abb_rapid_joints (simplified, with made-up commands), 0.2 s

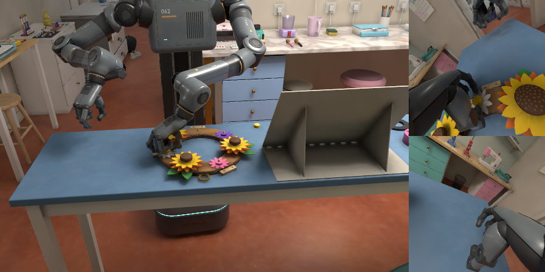R joints -3 65 -17 130 22 -83 79, 488 -354 84, 1 0 -100, 82 -57 1, 26, tips 17 17 107, 27 76 109, 6 43 75, -13 40 67. L joints 62 16 -61 68 73 -53 -20, 616 -122 24, 0 -1 -100, -29 96 0, 16, tips 17 -24 107, 26 -69 109, 6 -43 71, -13 -40 64. Torso joints 611. Base. Camera 1541 -133 603, -86 13 -49, 16 99 -2
T_ROB_R: MoveAbsJ [-2.7,65.4,-17.1,130.5,22.3,-83.1,78.7], v10, fine, tool0;
T_ROB_R: g_MoveTo 26.0;
T_ROB_R: Set_thumb [17.3,17.0,107.1];
T_ROB_R: Set_index [26.6,75.7,108.8];
T_ROB_R: Set_middle [5.6,43.4,74.9];
T_ROB_R: Set_ring [-13.1,40.2,66.7];
T_ROB_L: MoveAbsJ [61.8,16.0,-61.3,67.7,73.2,-52.6,-19.5], v10, fine, tool0;
T_ROB_L: g_MoveTo 15.9;
T_ROB_L: Set_thumb [16.6,-23.6,107.5];
T_ROB_L: Set_index [26.0,-68.7,108.5];
T_ROB_L: Set_middle [5.6,-43.4,71.1];
T_ROB_L: Set_ring [-13.2,-40.2,63.7];
Set_torso [611.0];
Set_base [0.0,0.0,0.0];

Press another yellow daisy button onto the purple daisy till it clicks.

T_ROB_R: MoveAbsJ [-2.7,65.4,-17.2,130.6,22.2,-83.2,78.8], v10, fine, tool0;
T_ROB_R: g_MoveTo 26.4;
T_ROB_R: Set_thumb [17.4,17.0,107.0];
T_ROB_R: Set_index [26.2,75.5,108.8];
T_ROB_R: Set_middle [5.6,43.4,75.0];
T_ROB_R: Set_ring [-13.2,40.2,66.2];
T_ROB_L: MoveAbsJ [61.3,19.6,-60.9,73.1,73.0,-53.9,-17.4], v150, fine, tool0;
T_ROB_L: g_MoveTo 16.5;
T_ROB_L: Set_thumb [16.7,-23.7,107.5];
T_ROB_L: Set_index [25.8,-68.3,108.6];
T_ROB_L: Set_middle [5.6,-44.0,74.0];
T_ROB_L: Set_ring [-13.4,-40.8,65.0];
